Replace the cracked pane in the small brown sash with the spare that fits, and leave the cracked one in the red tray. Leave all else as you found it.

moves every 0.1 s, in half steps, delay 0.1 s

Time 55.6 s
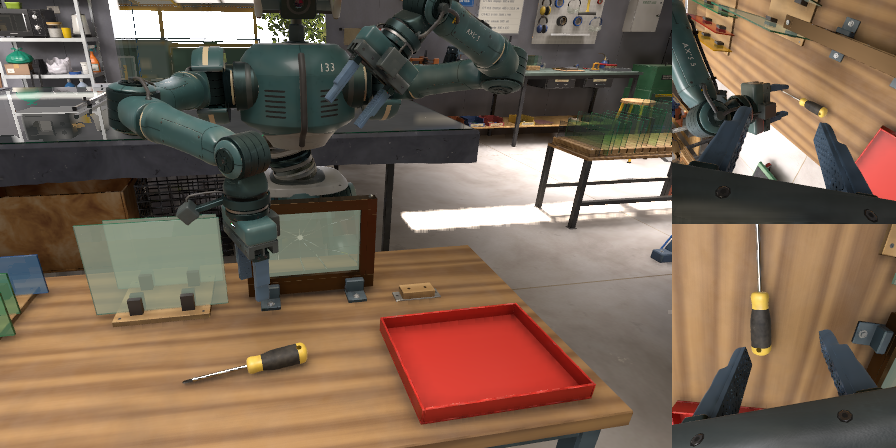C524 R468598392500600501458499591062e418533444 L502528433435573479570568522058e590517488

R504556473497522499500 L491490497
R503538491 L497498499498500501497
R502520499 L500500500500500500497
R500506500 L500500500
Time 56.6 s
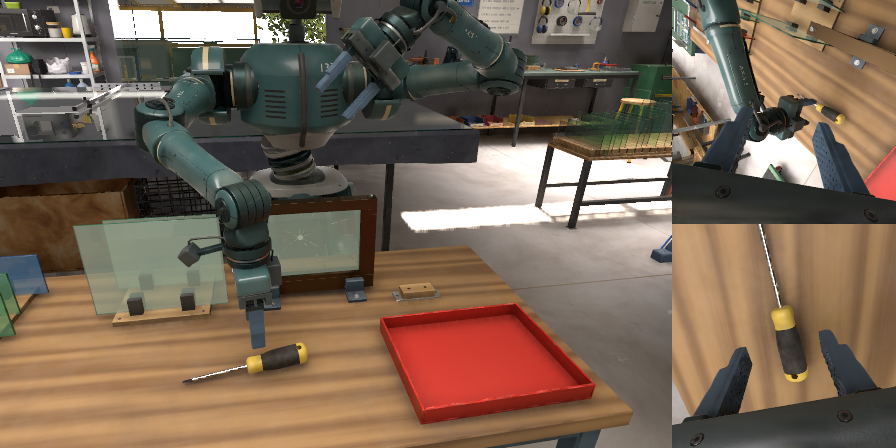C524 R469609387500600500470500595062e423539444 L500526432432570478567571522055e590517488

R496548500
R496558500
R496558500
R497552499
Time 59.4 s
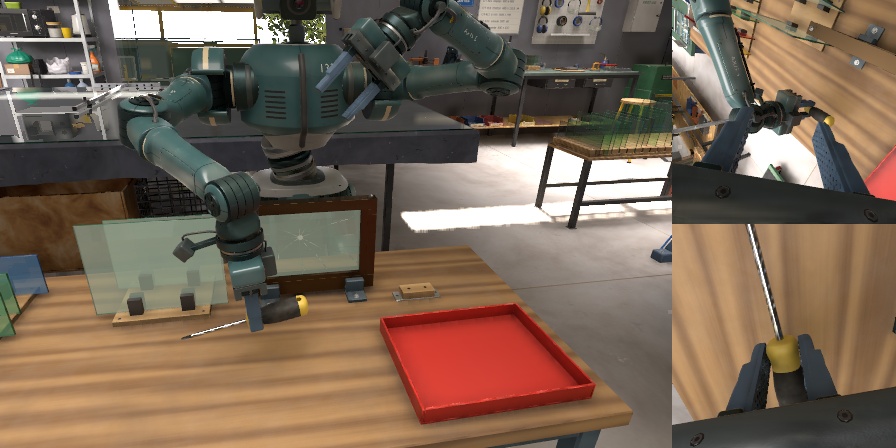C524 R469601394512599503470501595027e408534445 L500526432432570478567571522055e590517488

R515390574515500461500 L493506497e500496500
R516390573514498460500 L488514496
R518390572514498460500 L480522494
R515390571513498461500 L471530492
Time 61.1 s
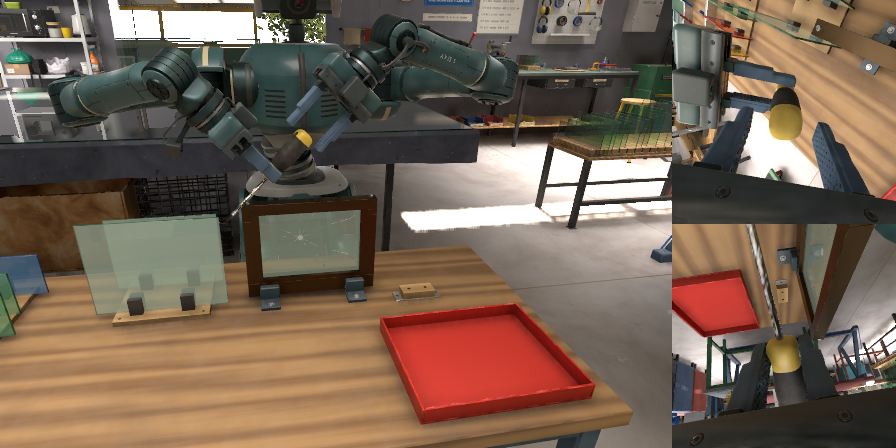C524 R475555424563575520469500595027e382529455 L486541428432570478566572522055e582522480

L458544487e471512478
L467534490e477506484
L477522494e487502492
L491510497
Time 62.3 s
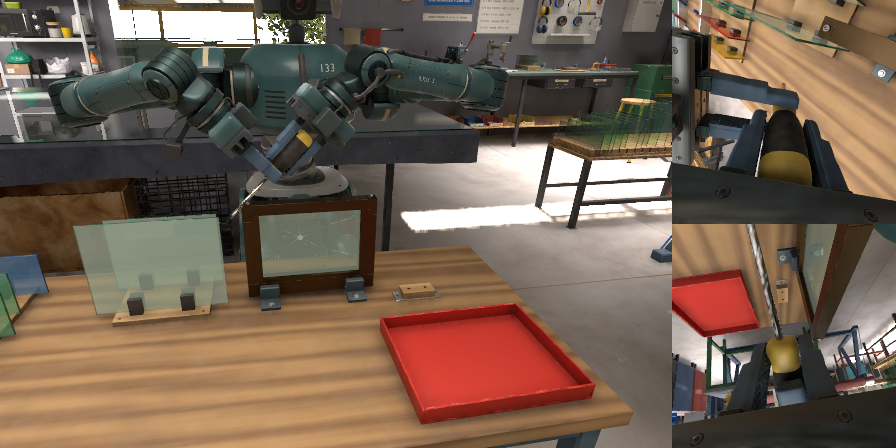C524 R475555424563575520469500595027e382529455 L477550425432570478566572522029e577524477

hold
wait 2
R500500500500500500524
hold
hold
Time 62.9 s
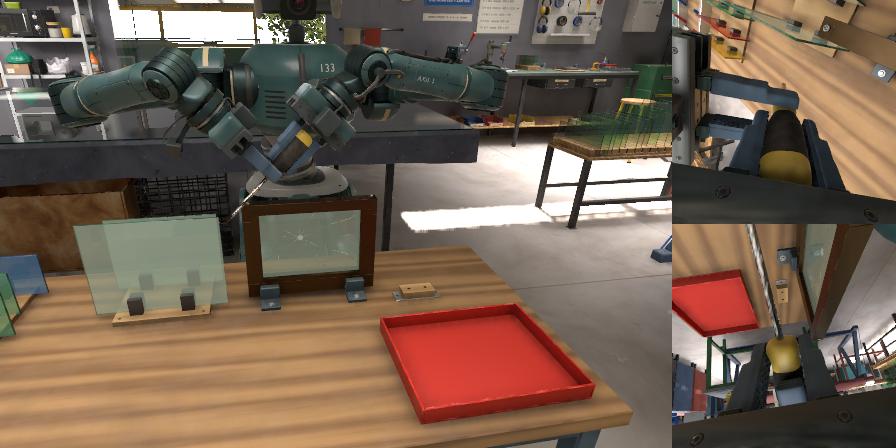C524 R475555424563575520469500595031e382529455 L477550425432570478566572522029e577524477

hold
hold
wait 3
R496494498
R488484496
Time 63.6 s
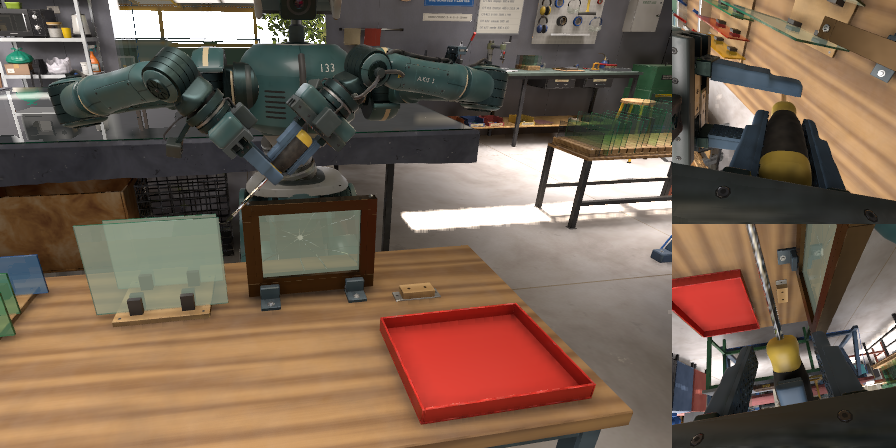C524 R475555424563575520469500595051e382529455 L477550425432570478566572522029e577524477

R471468492
R449452488499500503500e482476512
R422458493498502511500e466470525 L500496500497504499500
R397482507494504523500e452474536 L500494500492510495500
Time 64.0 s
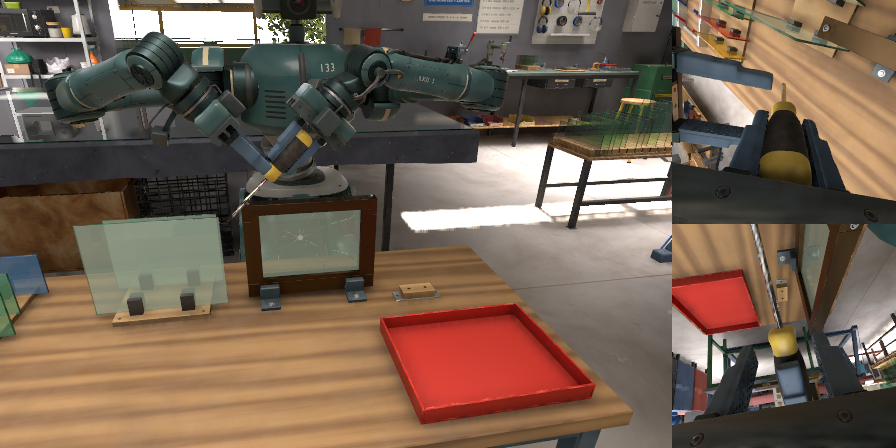C524 R469549422562576520469500595051e380526456 L477550425432570478566572522029e577524477

R379506519492506532503e444486546 L501490502486522490500
R370514524491506537500e440484555 L501478502477536484500
R367520527490508540500 L502474503468552476500
R369516525490508540500 L502464503457568471500
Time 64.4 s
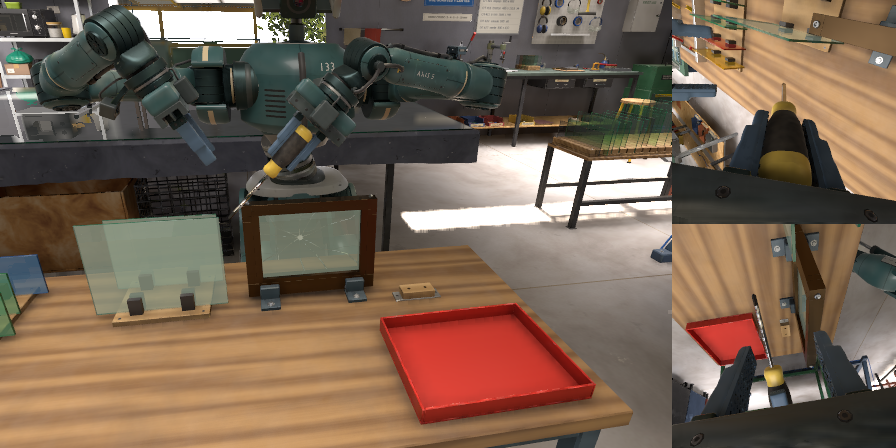C524 R445548425546588514473499596054e368522466 L478548425433572482573568504029e575523476

R367516527492508539500 L502460503451578465500
R367516527492506539500 L504460502447582463500
R373516525491506537500 L500462504448584464500e462460489
R388512522493506533503 L497468507451586465500e460460490
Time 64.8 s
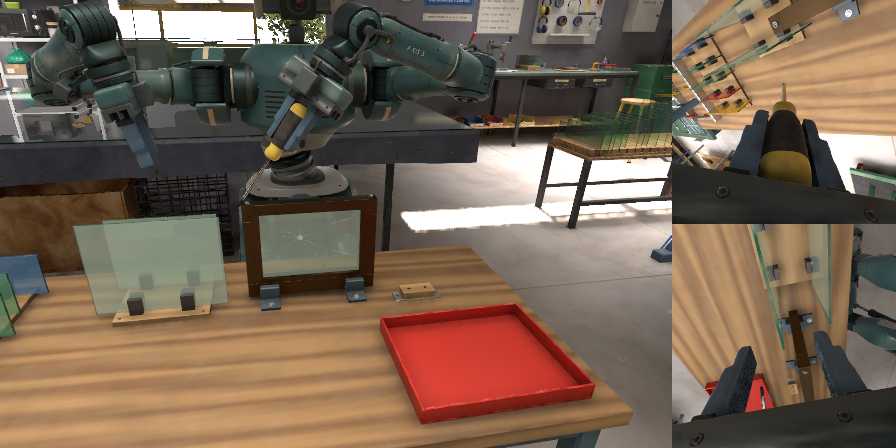C524 R414551432517598504480499598054e355523482 L478539426446583488568535436029e566515472

R414508518496504527500 L489476509455590467500e457468489
R443506511498502518500 L483484514459594470500e451476487
R470504505497502509500 L476492518463596469500e446480487
R489502502 L470498524468596469500e443480489
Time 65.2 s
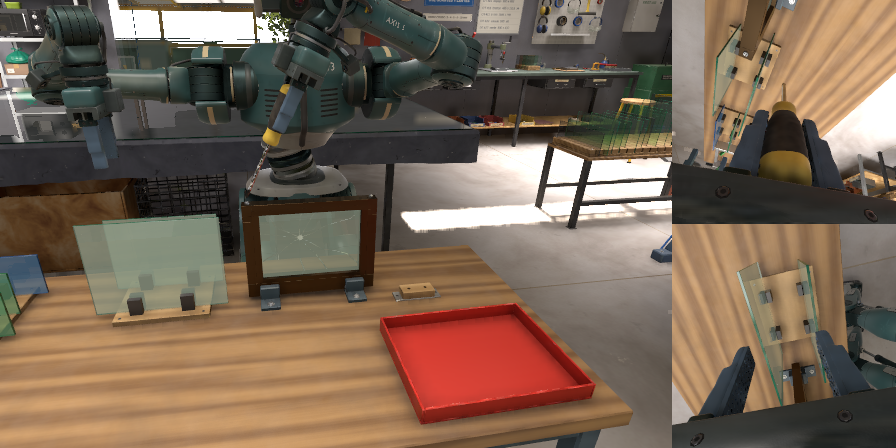C524 R398553435501600501483499598057e352524488 L476534428460591491515497401029e556509469

L467500526472598471500e441482490
L466502525475598473500e441484493
L466502525481600474500e436488494
L467500526485602474500e434488497
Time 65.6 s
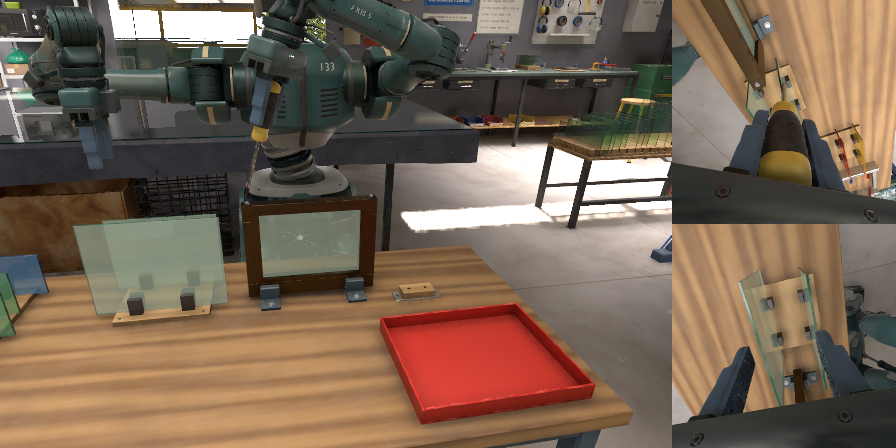C524 R397553435500600500483500599057e352524489 L469535433475597495444482419029e543506468

L467500526489602476500e433488500
L469502525493600478500e438476507
L471500521494590480500e446462516
L478498517496574483500e453464516
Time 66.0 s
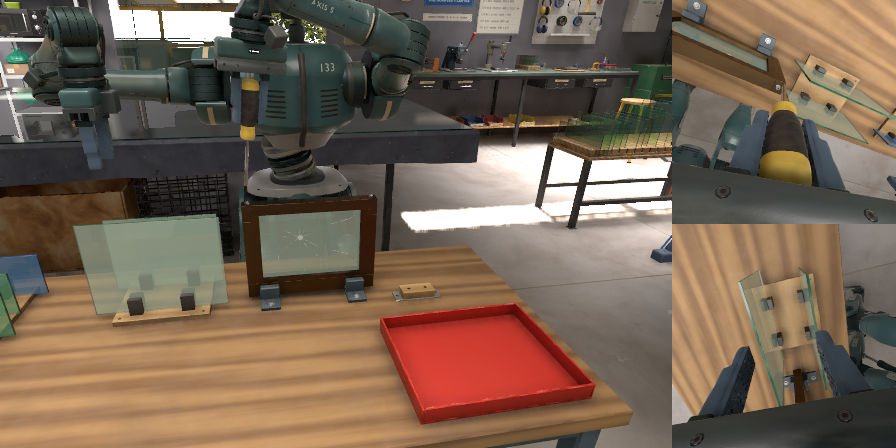C524 R397553435500600500483500599057e352524488 L462535439491600501403492479029e530501469

L483498511497556488500e467480512
L490500507497536492500e478488507
L495500503498520497500e492490505
hold
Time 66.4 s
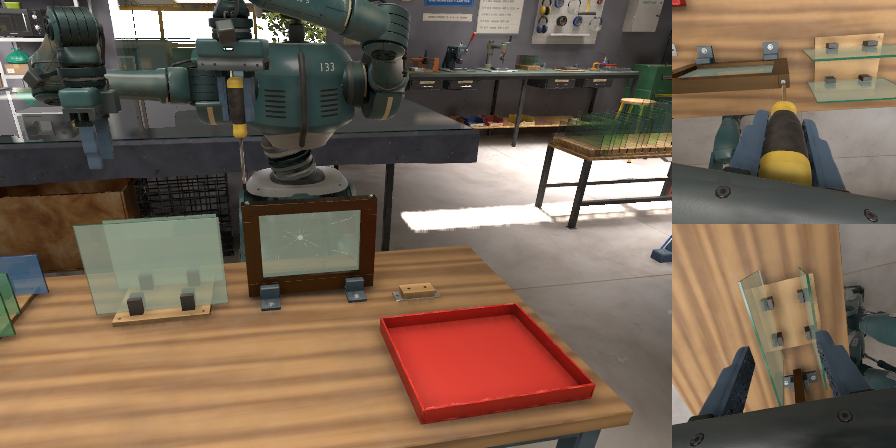C524 R397553435500600500483500599057e352524488 L459535441500600500401500515029e525498471

L500500500500502500500
L500500500
hold
L499502503500498500500
L500508504500496500500
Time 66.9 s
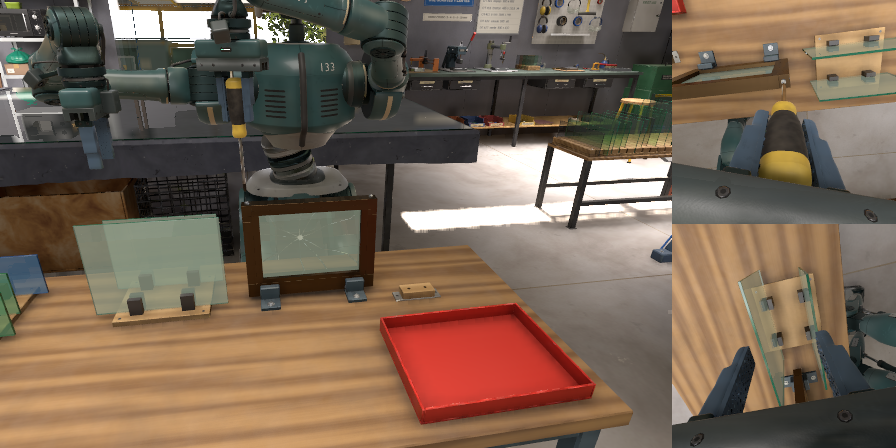C524 R397553435500600500483500599057e352524489 L459535441500600500402500517029e525497471

L500514504498494501500
L500516504497494499500
L502514503497496499500
L501512502500498500500
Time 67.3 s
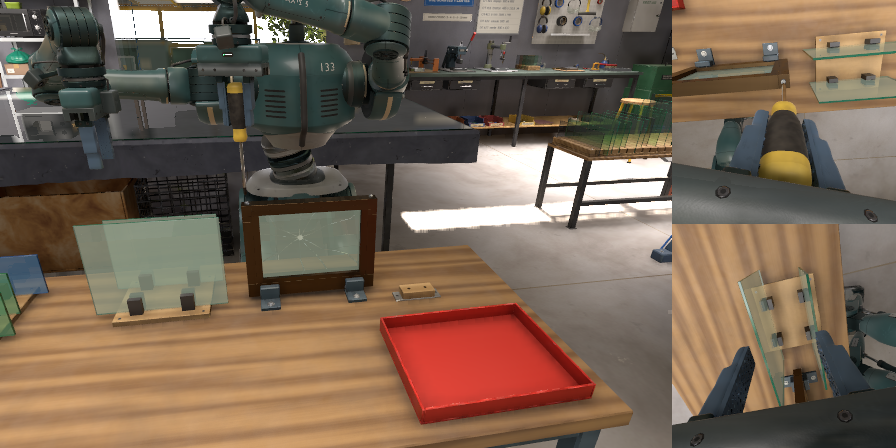C524 R397553435500600500483500599057e352524489 L459537442500600499401500514029e526498471

L500512500
L500516500
L500514500
hold
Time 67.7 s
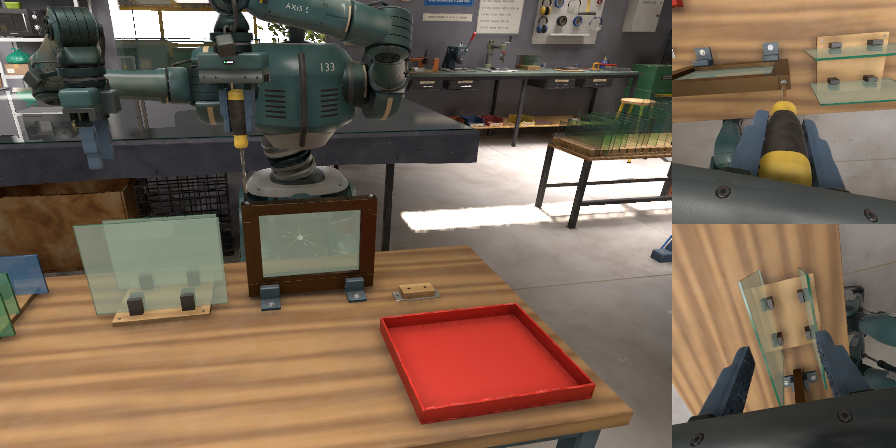C524 R397553435500600500483500599057e352524489 L459540442500600499401500513029e527500470

L500502500
hold
hold
hold
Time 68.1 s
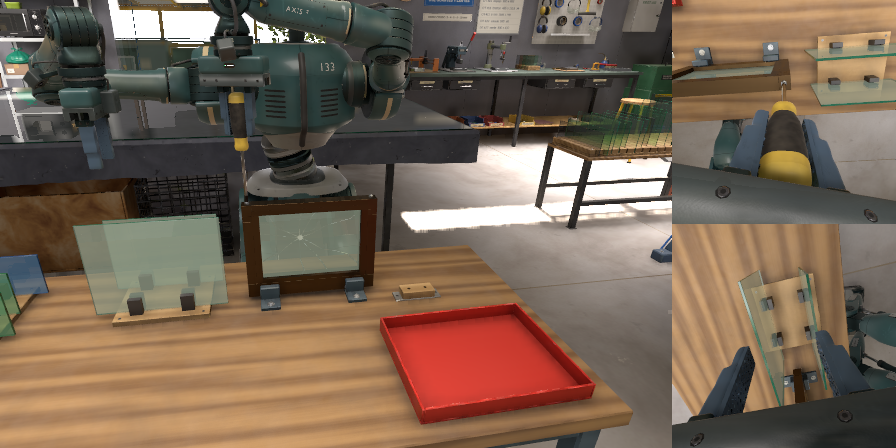C524 R397553435500600500483500599057e352524489 L459541442500600499401500513029e527500470

L500504500
L502506499
hold
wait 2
L500508500499486498500
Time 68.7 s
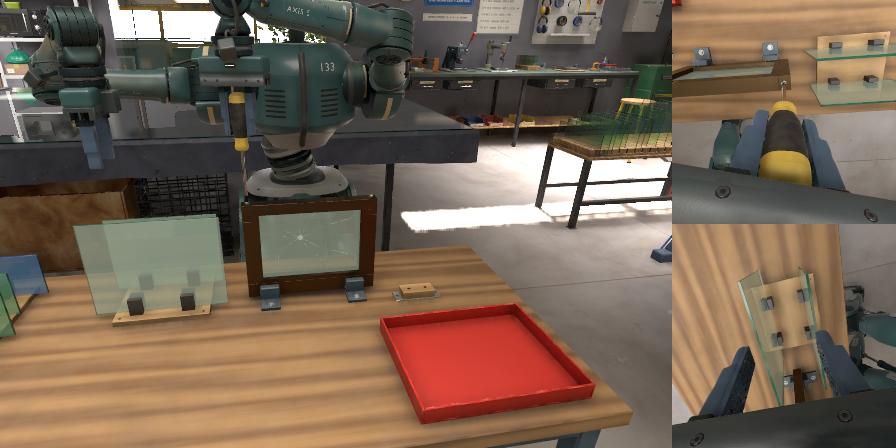C524 R397553435500600500483500599057e352524489 L459541442500600499401500513029e527500470

L498508501499468498500e498492504
L498506501500434500500e497486507
L500506500500400500500
L500506500500384500500
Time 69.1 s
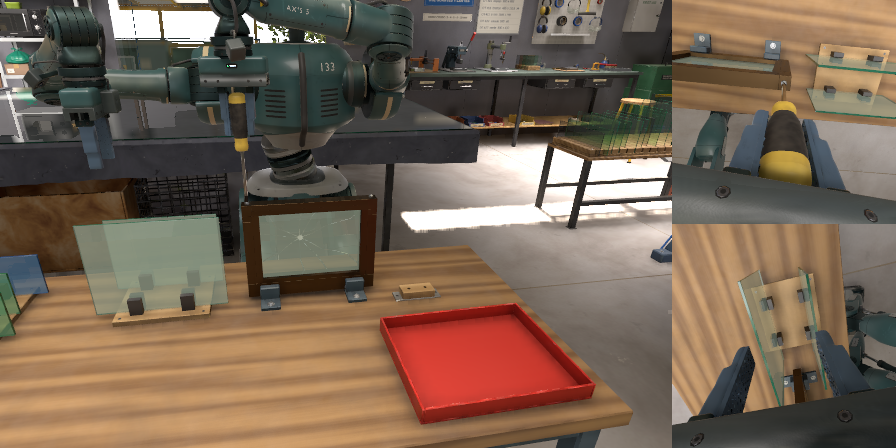C524 R397553435500600500483500599057e352524489 L459541443500600498401500488029e527499471

L500506500500380500500e495484508
L500506500500380500500
L500504500500380500500e492482510
R499502498501500502500 L500504500502380499500
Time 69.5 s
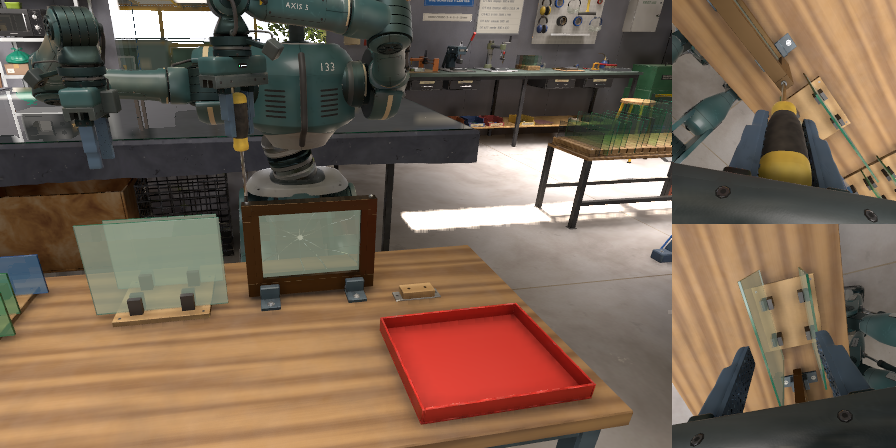C524 R397553435500600500483500599057e352524488 L458541442501600499453499412029e526494473

L501504502502382499500e490480511
L501504502502382499500
L502504503502380499500e493480512
L502504503502380499500
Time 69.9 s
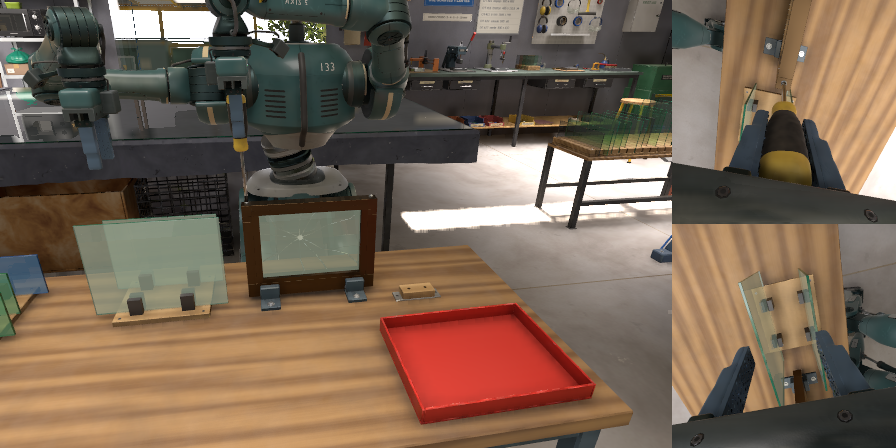C524 R397553435500600500483500599057e352524488 L459541442501600500537500407029e525490475

L502504503503382501500e494480513
L499502503503382501500
L499502503503380501500e491478515
R500498500 L499502503500380500500
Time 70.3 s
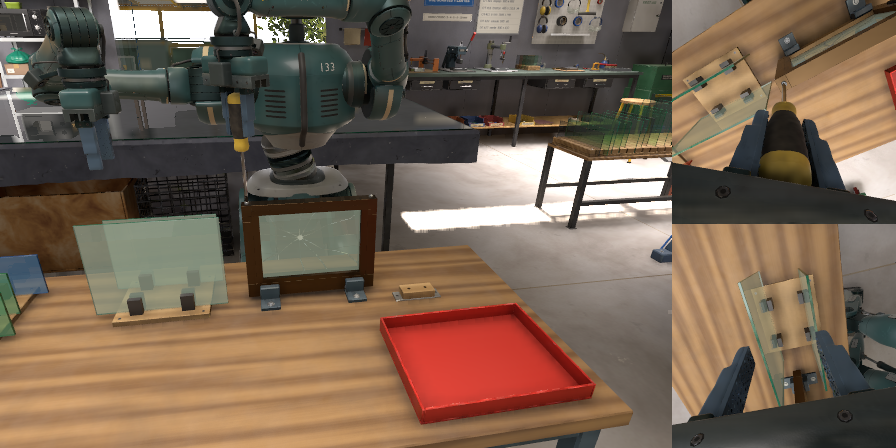C524 R397553435500600500483500599057e352524488 L459541442500600501591501458029e525487477

L500502504501382502500
L499502503501382502500
L499500503501390502500e504502500
L499494503501430502500
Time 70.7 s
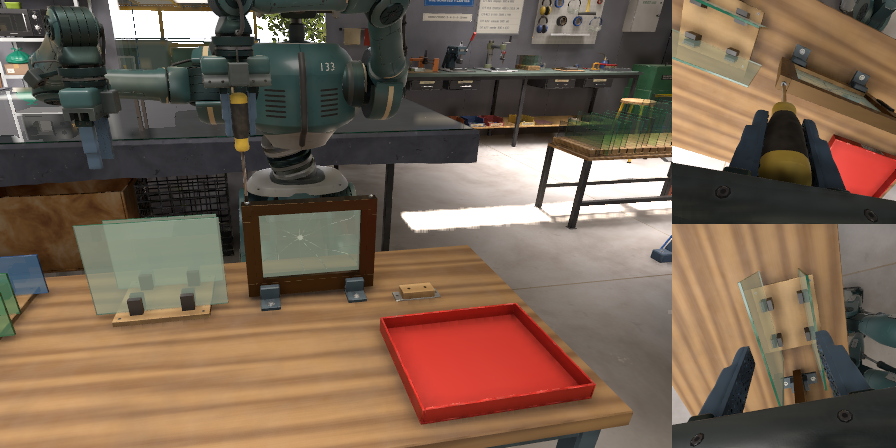C524 R397553435500600500483500599057e352524488 L459542442499600501586501551029e524483480

R500500500 L499486503501482502500
L498480501503540501500
L499484498502586499500
L501494497502606499500e502520484
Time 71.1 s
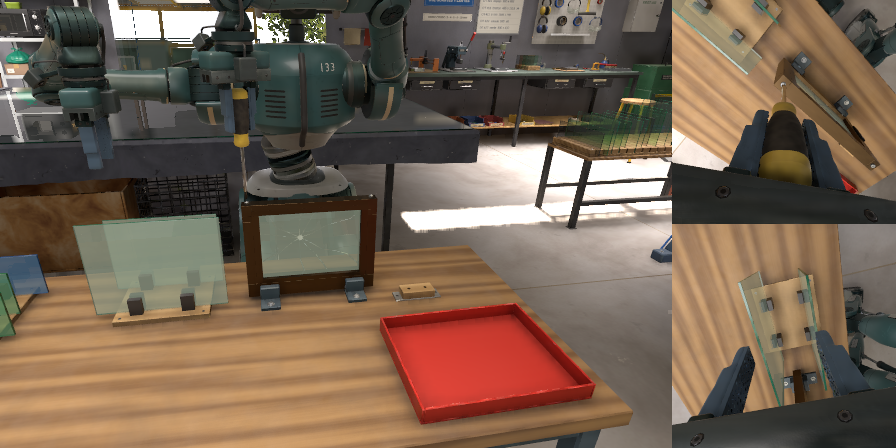C524 R397553435500600500483500599057e352524488 L459539443499600501586500551029e524485478

L502498499502610499500
L499500503502610499500
L500500500500610500500e501516490
L500500500500610500500e498506497
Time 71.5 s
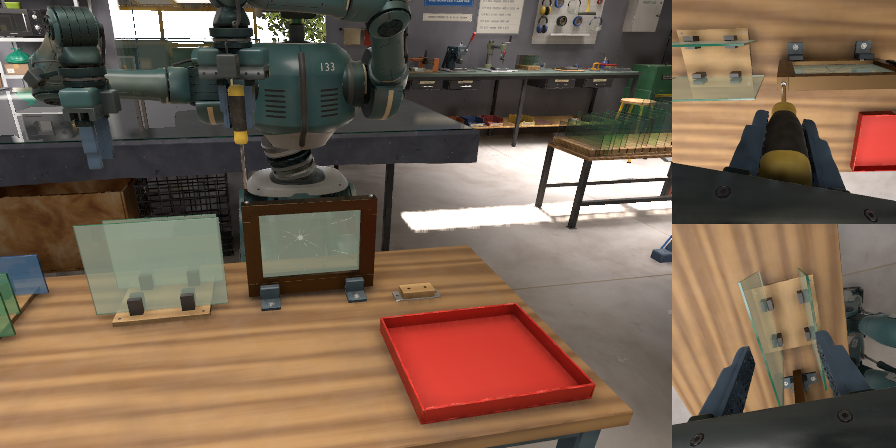C524 R397553435500600500483500599057e352524488 L459538443500600502596501473029e525489476

L500500500501610497500
L498500501501610497500
L498500501502610499500e501516490
L500500500502610499500
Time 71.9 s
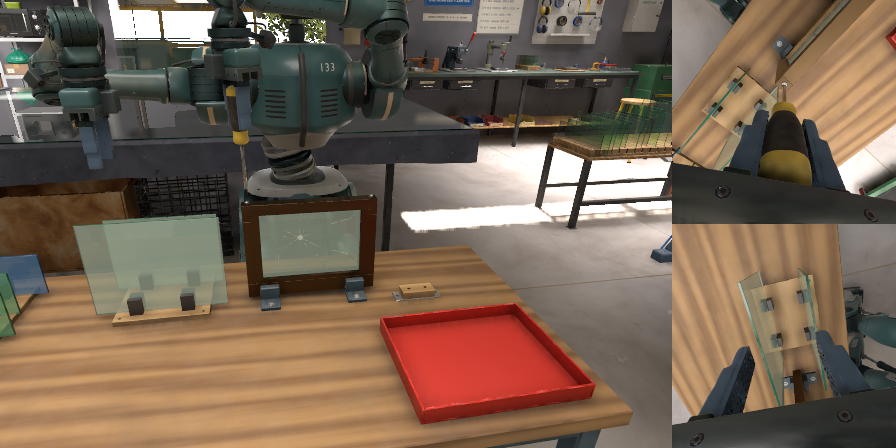C524 R397553435500600500483500599057e352524488 L459538442502600501556500417029e525492474

L500500500500610500500e503512493
L500500500502612499500
L501498502502612499500
L501500502502610499500e505514492
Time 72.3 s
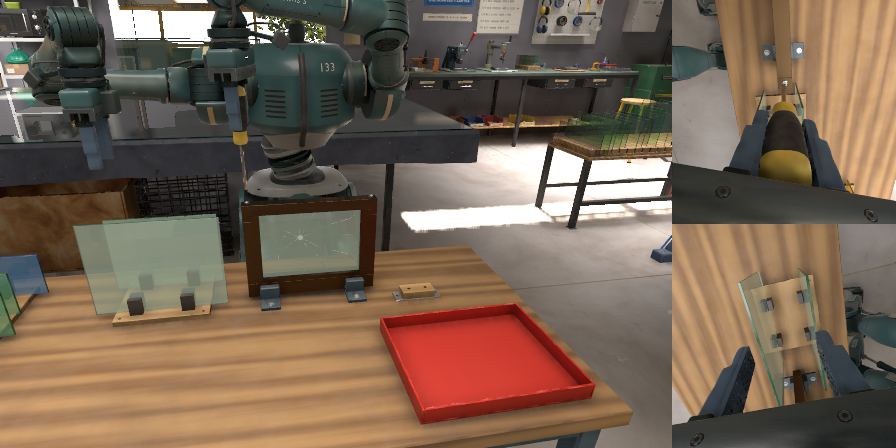C524 R397553435500600500483500599057e352524488 L459538443502600500468501405029e525496472

L500500500500602500500
L498500501500566500500
hold
L500500500500504500500
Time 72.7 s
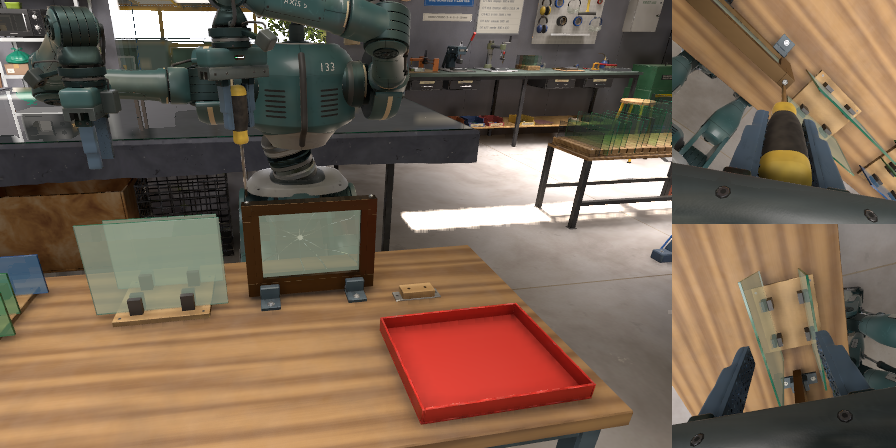C524 R397553435500600500483500599057e352524488 L459538443501600499421500439029e526498471

hold
hold
L499502498500504500500
L498506497500506500500
L499508498
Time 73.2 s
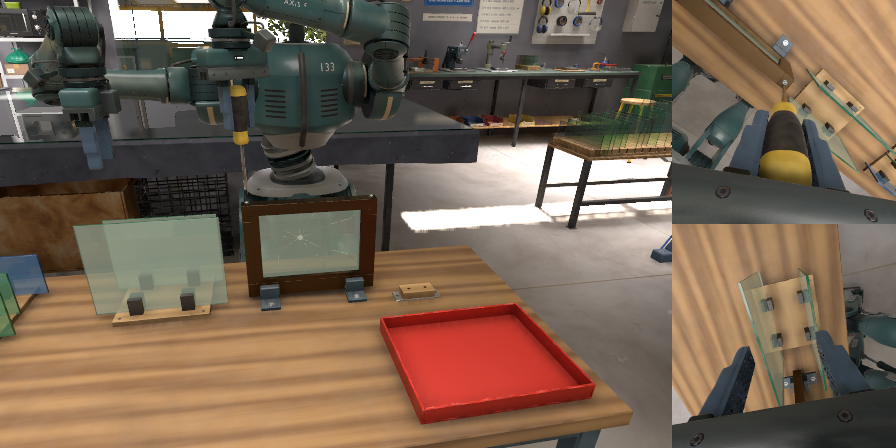C524 R397553435500600500483500599057e352524488 L459539442501600499419500441029e526498471

L500508500500502500500
L502512499
L502514499500494500500
L500510500500454500500e499492503
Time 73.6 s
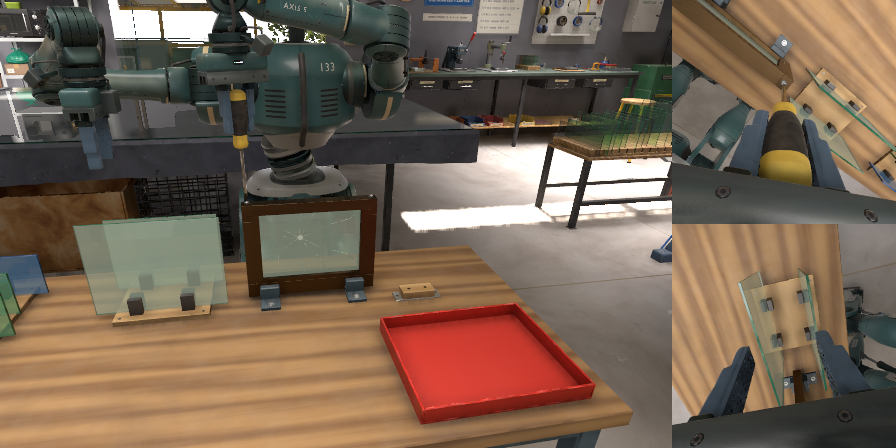C524 R397553435500600500483500599057e352524488 L459541442501600499419500442029e526500470

L500504500500412500500e495484508
L499504498500392500500
L499504498500388500500
L499504498498388501500e495484508
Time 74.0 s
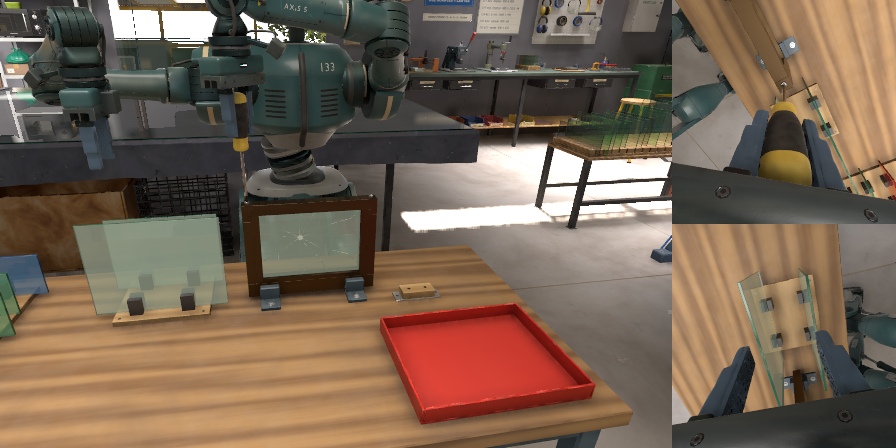C524 R397553435500600500483500599057e352524488 L459541442502600500467500406029e525497472

L500504500498388501500
L500504500498386501500e495480508
L499504498500386500500
L499502498500388500500
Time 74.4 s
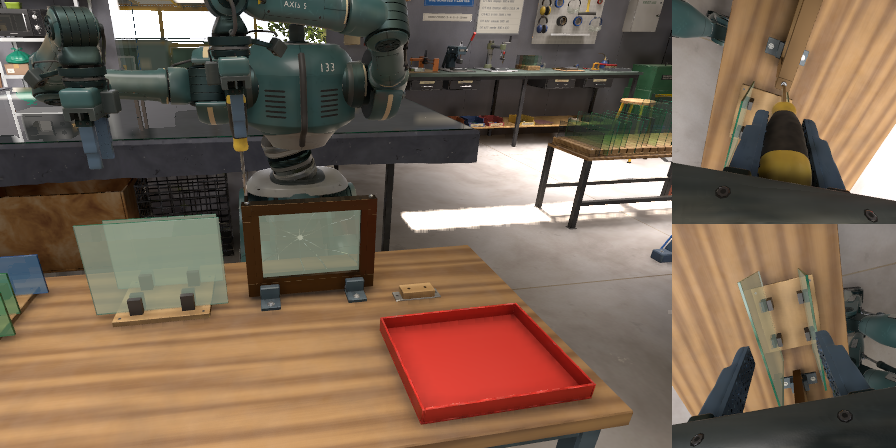C524 R397553435500600500483500599057e352524488 L459541442501600501537500407029e525494473

L500502500498388501500e499482510
L502502499498386501500
L502502499498386501500e501478513
L502502499498388501500
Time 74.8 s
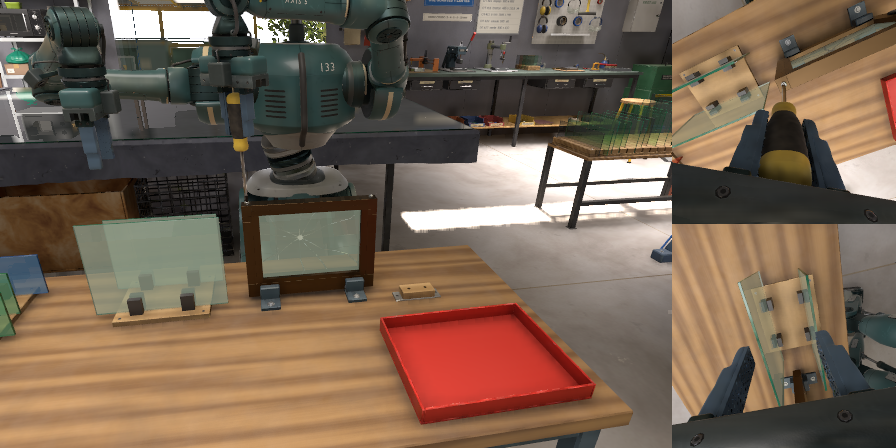C524 R397553435500600500483500599057e352524488 L459541442500600502597500474029e525489476

L500502500498390501500e498476516
L500502500498390501500
L500500500498396501500e495476518
L500492500500432500500
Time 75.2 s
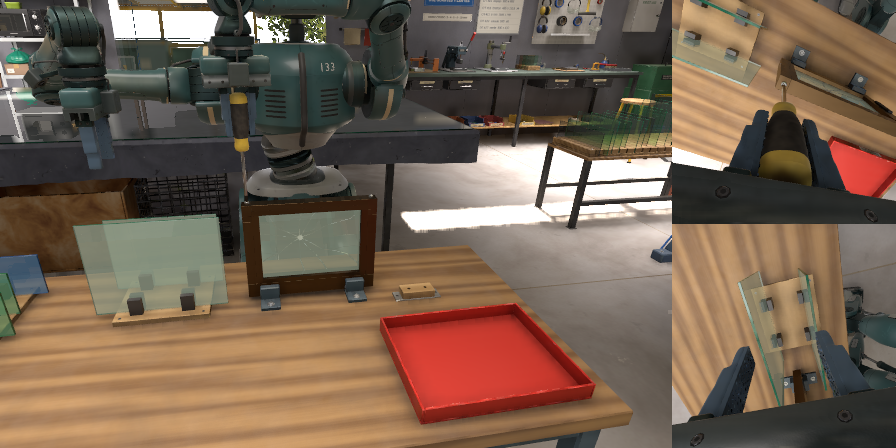C524 R397553435500600500483500599057e352524488 L459541442499600502586500552029e524484479

L499484498500482500500
L499482498500544500500
L500486500500594500500e502514489
L500494500502616499500e501518487
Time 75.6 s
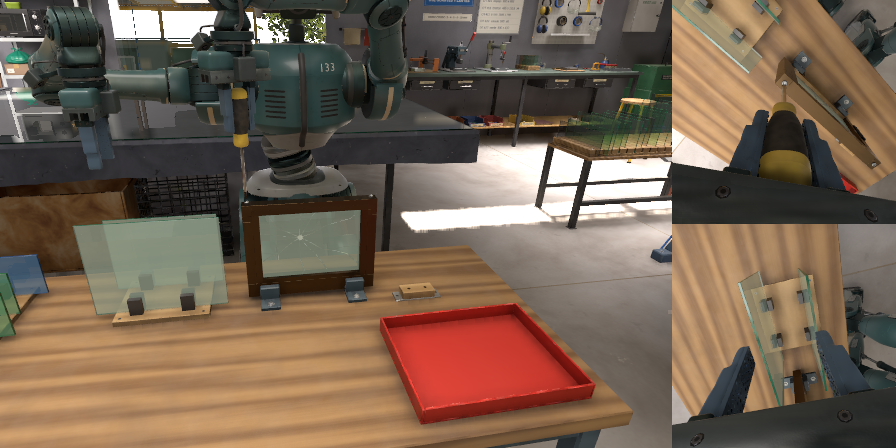C524 R397553435500600500483500599057e352524488 L459539442499600502582500557029e524484479

L500498500502620499500
L498500501502620499500
L500500500500620500500e500518488
L498500501500620500500
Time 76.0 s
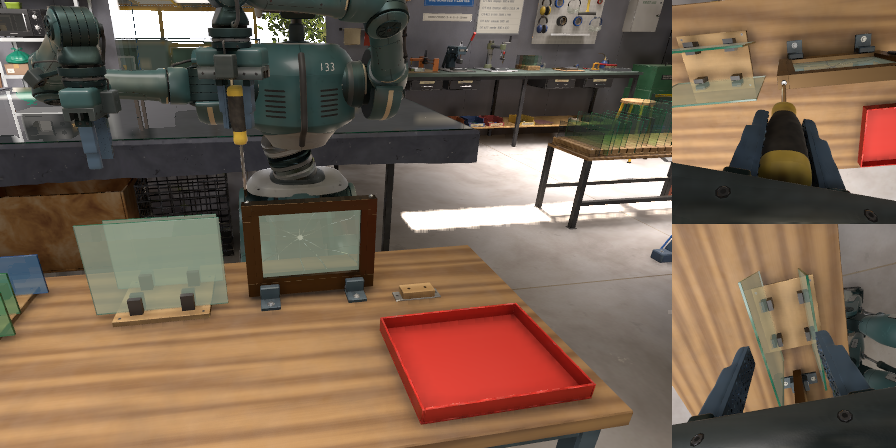C524 R397553435500600500483500599057e352524488 L459538442500600502593501464029e524490476

L498500501501618497500
L498500501501618497500e498516489
L498500501502620499500
L501500502502620499500e505514492
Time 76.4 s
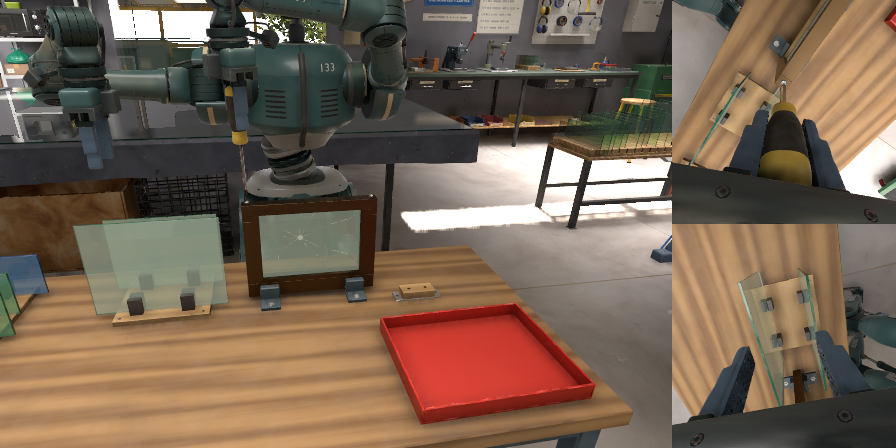C524 R397553435500600500483500599057e352524488 L458538442502600501543500410029e524493474

L501500502502620499500
L501500502502620499500e506514494
L500500500502620499500
L501500502500620500500e507512493
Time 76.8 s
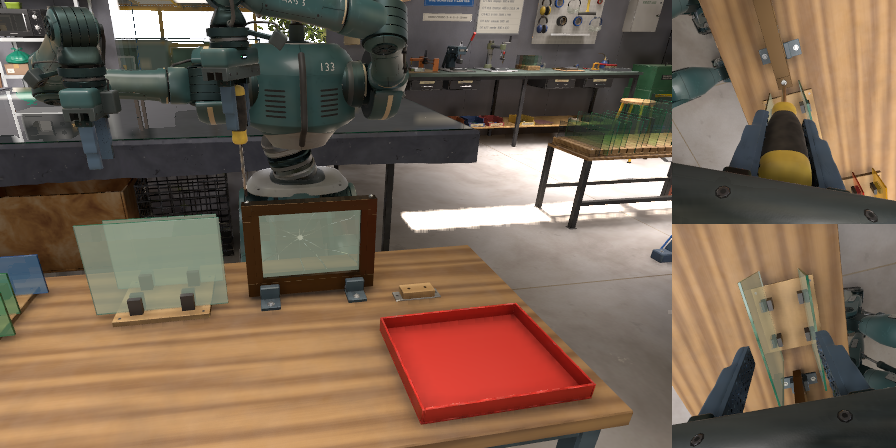C524 R397553435500600500483500599057e352524488 L458538442502600500458500409029e525496472

L499500503502620499500
L501500502502620499500
L500500500502620499500e506514494
L502500499501620502500e506496498
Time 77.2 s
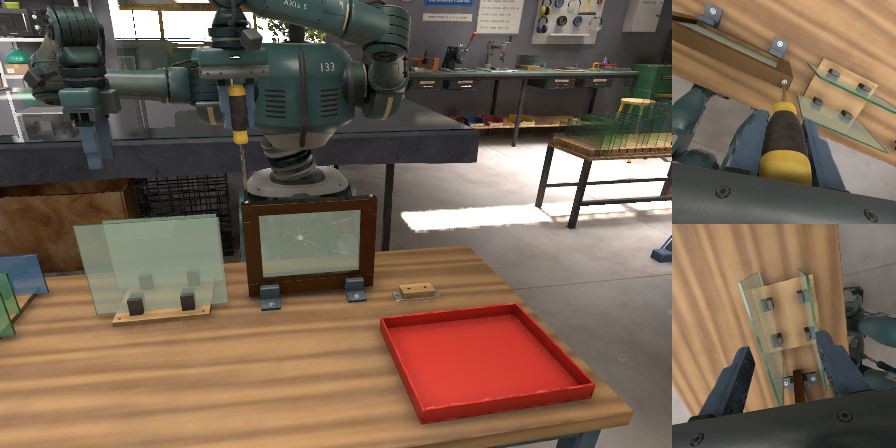C524 R397553435500600500483500599057e352524488 L459538442501600498401500485029e526500470

L500500500501620502500e508494502
L502500499502620499500
L500498500502612499500e502512496
L500500500500572500500
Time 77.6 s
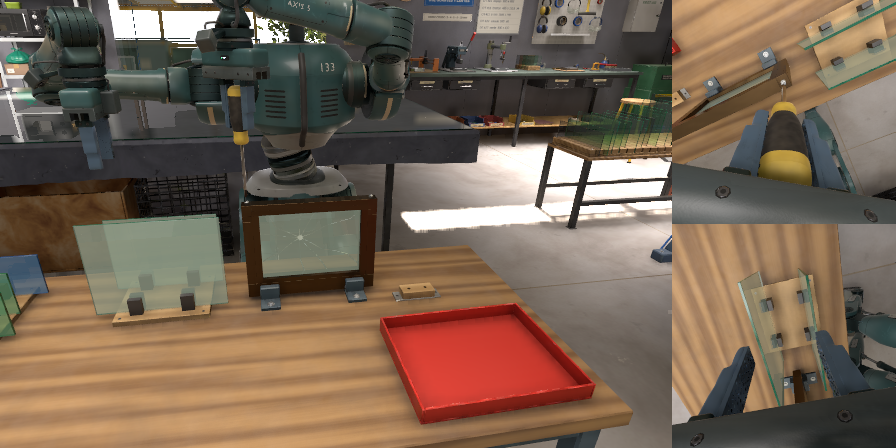C524 R397553435500600500483500599057e352524488 L459538442499600499425500566029e527501470

hold
L500500500500504500500
hold
hold
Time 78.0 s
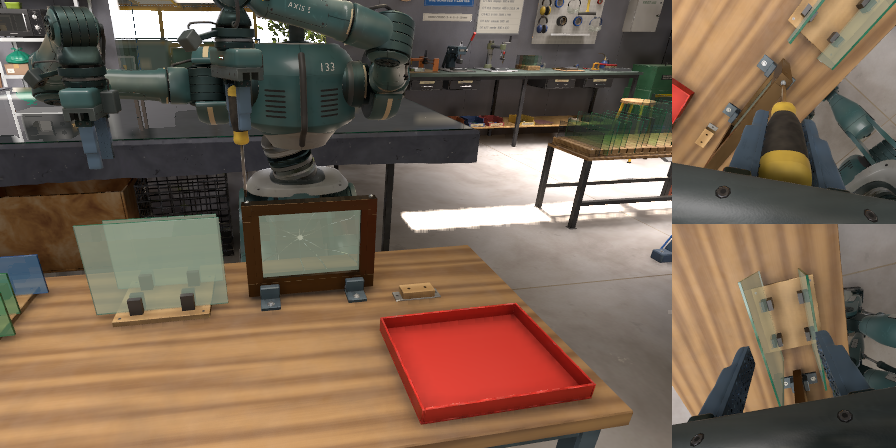C524 R397553435500600500483500599057e352524488 L459538442498600499441500581029e527501469

L503504501500510500500
L503510501500518500500
L502516499
L500518500500496500500
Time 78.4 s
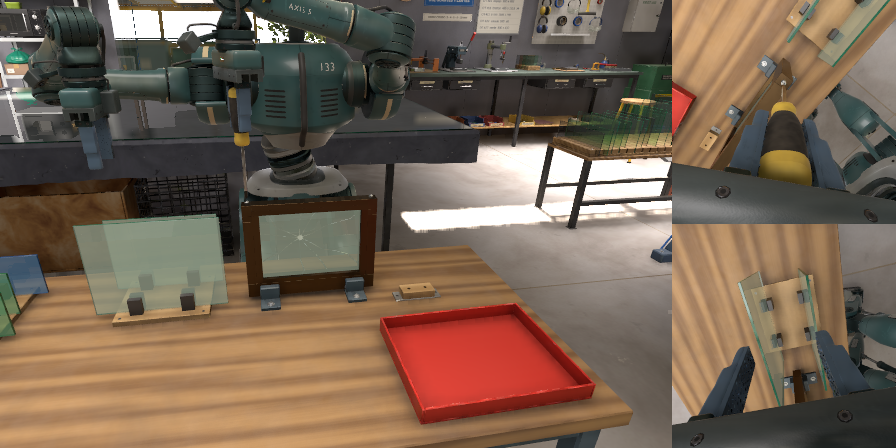C524 R397553435500600500483500599057e352524488 L459539442498600499447500584029e528502469

L500512500499456498500
L498504501500414500500e499486506
L498504501500392500500
L498504501500386500500
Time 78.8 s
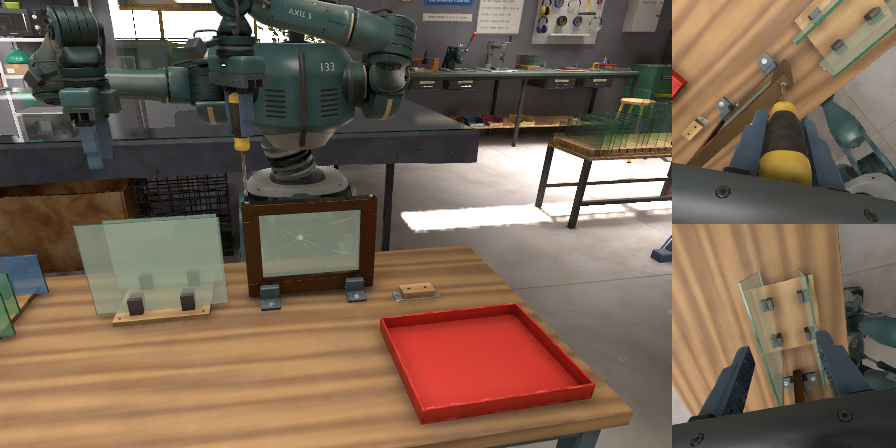C524 R397553435500600500483500599057e352524488 L459541442498600498424500565029e528502469

L498504501500386500500e493484507
L498504501500386500500
L498504501500386500500
L499504498500386500500e491482508
